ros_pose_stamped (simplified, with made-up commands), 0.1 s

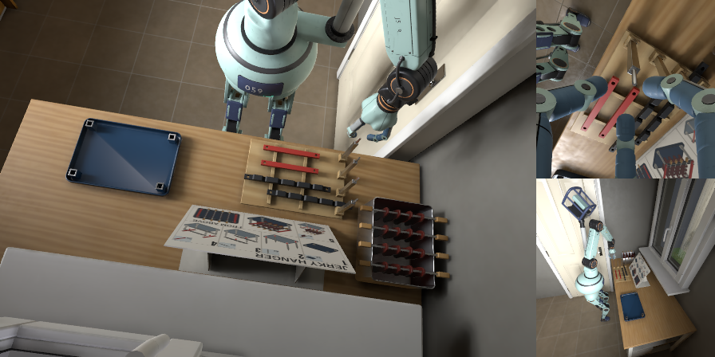R 245 300 205, 0 -2 -100, 100 1 0, 36, tips 0 -26 147, 22 13 146, -22 13 146. Base. Camera 689 14 993, -32 6 -95, -14 99 10
pose: {position: {x: 0.2454, y: 0.2997, z: 0.2054}, orientation: {x: 0.702, y: 0.712, z: -0.007, w: 0.004}}
gripper: {position: 0.0357}
thumb: {thumb_x: 0.0000, thumb_y: -0.0264, thumb_z: 0.1468}
index: {index_x: 0.0222, index_y: 0.0128, index_z: 0.1464}
middle: {middle_x: -0.0221, middle_y: 0.0128, middle_z: 0.1464}
base: {forward: 0.0000, left: 0.0000, turn_left: 0.000}

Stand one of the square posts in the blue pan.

pose: {position: {x: 0.2456, y: 0.3034, z: 0.2043}, orientation: {x: 0.704, y: 0.710, z: -0.004, w: 0.002}}
gripper: {position: 0.0358}
index: {index_x: 0.0225, index_y: 0.0131, index_z: 0.1465}
middle: {middle_x: -0.0225, middle_y: 0.0130, middle_z: 0.1465}
